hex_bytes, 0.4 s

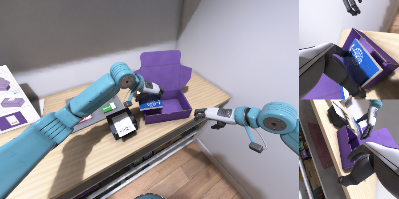R 246 423 267, 1 96 27, -84 -14 52, 60, tips 15 9 125, 21 84 126, 4 84 126. L 0 393 391, -8 93 36, -97 1 -24, 96, tips 15 18 120, 21 -109 123, 5 -103 125. Base. Head 0 46. Camera 1326, 0 72 70, 100 0 0

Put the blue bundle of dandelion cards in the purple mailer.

80080080080080080060780080080080080080080080080085A40E9047FE7FC80E05E800800800800800800800800800800800800800800
